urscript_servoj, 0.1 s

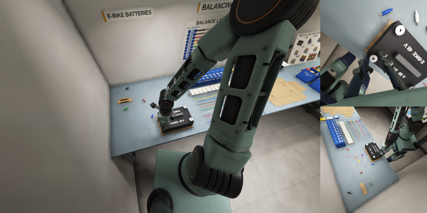R joints 10 32 43 143 -63 25 11, 284 144 102, 1 0 -100, 98 -22 1, 34. Torso joints 448. Base. Camera -9 142 752, 56 6 -83, 10 -99 0
servoj([0.1753, 0.5645, 0.7513, 2.4949, -1.0946, 0.4290, 0.1973])
rq_move(193)
set_torso([0.448])
set_base([0.000, 0.000, 0.0000])

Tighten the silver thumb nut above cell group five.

servoj([0.2740, 0.6166, 0.8569, 2.4992, -1.1841, 0.4920, -0.2383])
